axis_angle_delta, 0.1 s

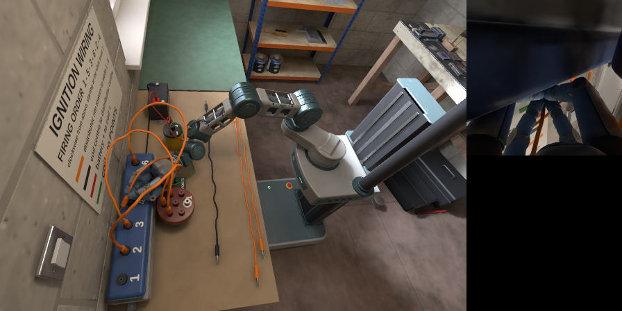R 817 133 973, 79 62 2, -46 56 69, 6, tips 0 -12 154, 11 0 153, 0 13 160, -13 0 160. Base. Camera 638 479 1715, -20 -53 -83, -98 15 14

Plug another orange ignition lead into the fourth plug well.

position: 0.0 0.1 0.1; rotation: 0.68 0.55 0.49 0.2; gripper: 0.0; thumb: 0.0 -0.3 0.1; index: 0.2 0.0 0.1; middle: 0.0 -1.0 -0.7; ring: 1.0 0.0 -0.7
base: 0.0 0.0 0.0
